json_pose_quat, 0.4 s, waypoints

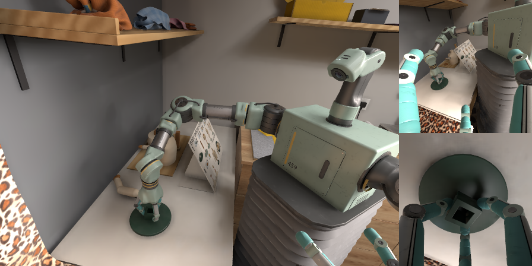R 515 -308 37, 0 0 -100, -90 44 0, 46, tips 0 -31 146, 27 15 146, -27 14 146. L 355 214 404, -28 -96 -7, -90 23 38, 142, tips 0 82 147, 71 -41 147, -71 -41 147. Base. Camera 670 281 731, -45 -76 -47, -88 47 8
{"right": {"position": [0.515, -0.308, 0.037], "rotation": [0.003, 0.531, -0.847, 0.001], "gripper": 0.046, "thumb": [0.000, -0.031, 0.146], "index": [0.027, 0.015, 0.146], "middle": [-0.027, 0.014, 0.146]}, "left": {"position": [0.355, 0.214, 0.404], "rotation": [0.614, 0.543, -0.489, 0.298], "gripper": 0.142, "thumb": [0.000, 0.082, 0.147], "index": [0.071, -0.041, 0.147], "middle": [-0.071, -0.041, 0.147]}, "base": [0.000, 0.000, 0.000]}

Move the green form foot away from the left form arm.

{"right": {"position": [0.508, -0.299, 0.059], "rotation": [0.000, 0.530, -0.848, 0.002], "gripper": 0.031, "thumb": [0.000, -0.003, 0.133], "index": [-0.007, -0.004, 0.126], "middle": [0.006, -0.003, 0.127]}, "left": {"position": [0.353, 0.213, 0.405]}}
